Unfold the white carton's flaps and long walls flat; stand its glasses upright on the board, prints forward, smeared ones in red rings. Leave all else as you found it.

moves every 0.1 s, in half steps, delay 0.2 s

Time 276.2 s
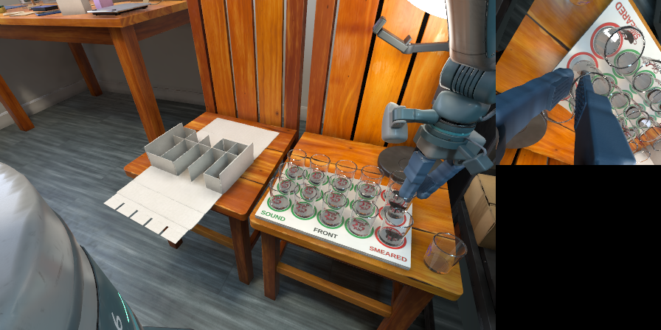C538 R571605348489599500401489501008e517478310

R498500499
hold
hold
R498498499500500500508
hold
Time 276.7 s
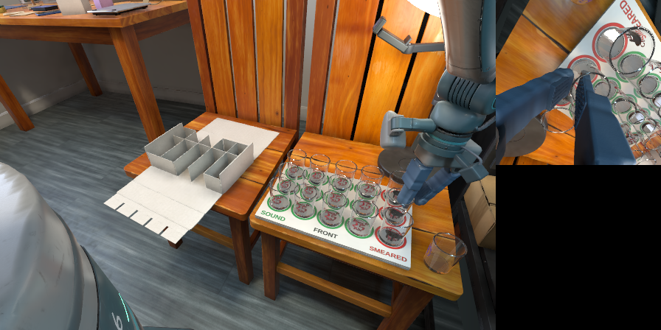C538 R572608348489599500401489501008e518481310

hold
hold
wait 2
R496496499
R494488500
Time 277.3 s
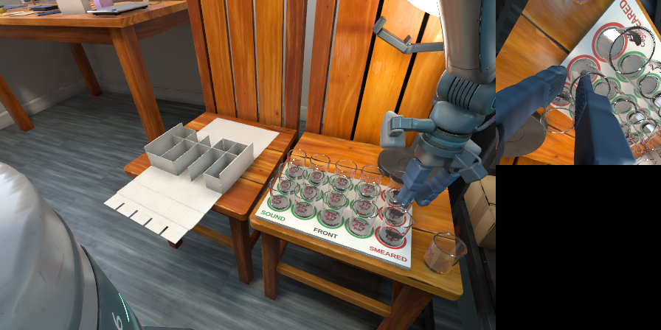C538 R571609348489599500401489501017e518481310

R494460500
R489432496500502500513
R466424483498510499500
R436436472495518496530
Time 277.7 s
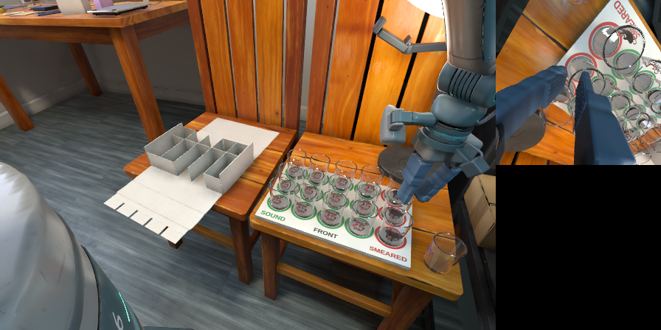C538 R571603348489599500401489501017e517477311

R414452461493524495500
R403462457495528496531
R399470456496530494500
R397470455497528492520
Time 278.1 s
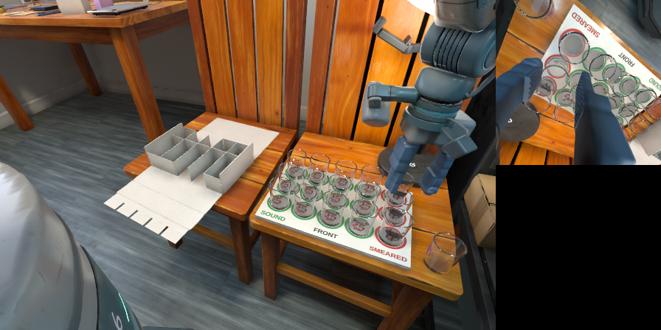C538 R557591341492600499402492516051e512455310

R397470455498526493500
R401470456500526494512
R418476463502522494500
R438482472501516496500
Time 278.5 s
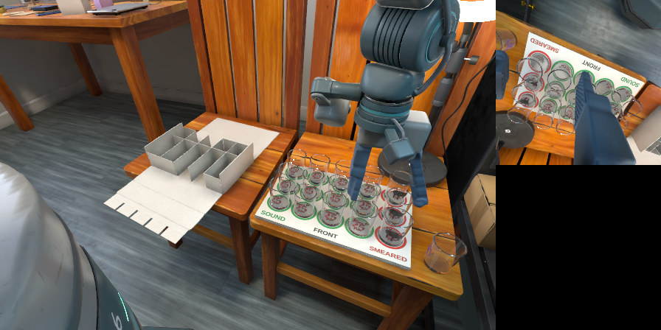C538 R535585332498600499407498536085e503437309

R465490485501508498500
R487494495
hold
hold
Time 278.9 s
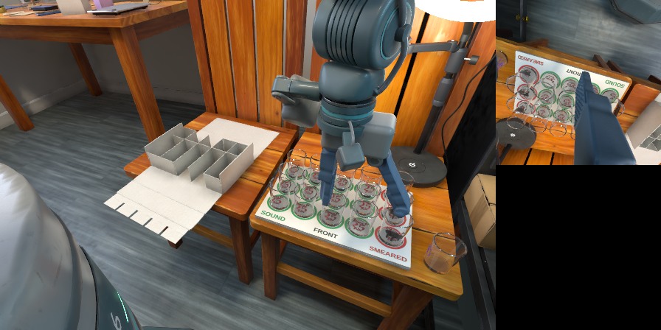C538 R524583327501600500411501545090e498429308

hold
hold
hold
hold
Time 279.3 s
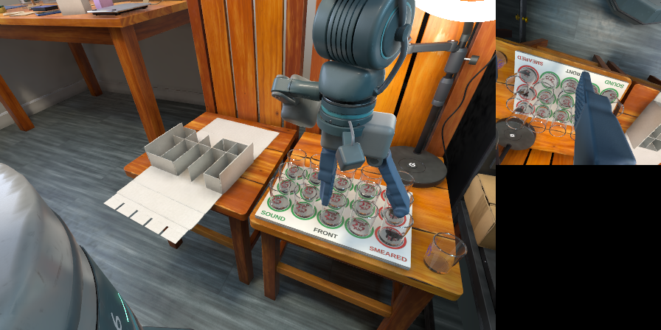C538 R524583327501600500410501545090e497429308

hold
hold
hold
hold
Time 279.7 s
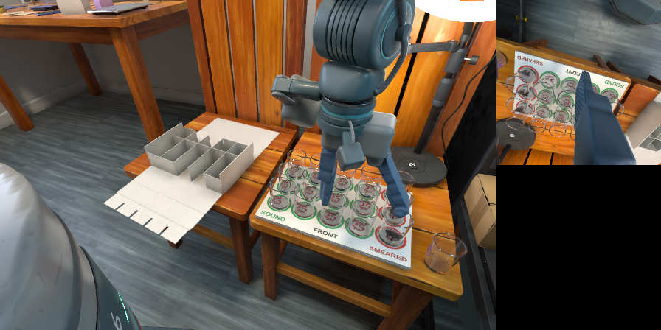C538 R524583327501600500410501545090e497429308

done
